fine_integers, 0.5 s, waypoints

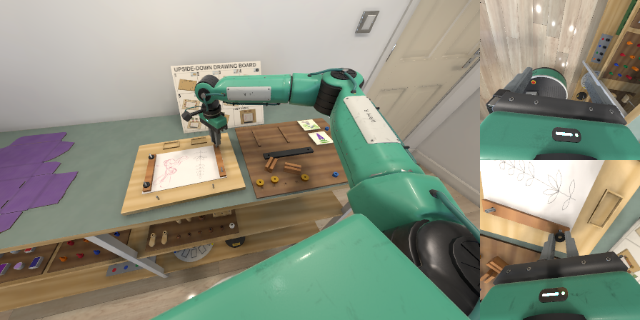R 643 -143 68, 0 0 -100, 93 36 0, 21. L 200 603 44, 0 -1 -100, 98 -19 0, 110. Base. Head -23 46. Camera 127 -30 486, 64 -28 -72, -39 -92 0
64282,-14284,6845,17722,25936,-78,2076,19959,60273,4371,24142,19935,-140,11000,0,0,0,-4039,7972

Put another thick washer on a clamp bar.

64318,-14287,5580,17724,25936,-71,36,19971,60277,4363,24148,19954,-222,11000,-49,-28,-1,-3905,7961
